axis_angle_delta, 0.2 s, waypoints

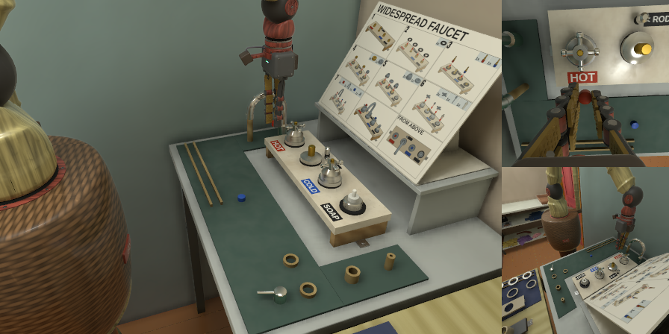R 550 319 142, -1 0 -100, 24 -97 0, 17. Camera 398 -597 599, 8 83 -55, 100 -10 -1

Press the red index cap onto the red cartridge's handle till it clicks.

position: 4.1 1.4 1.5; rotation: 0.07 -0.98 -0.17 0.3; gripper: 0.9
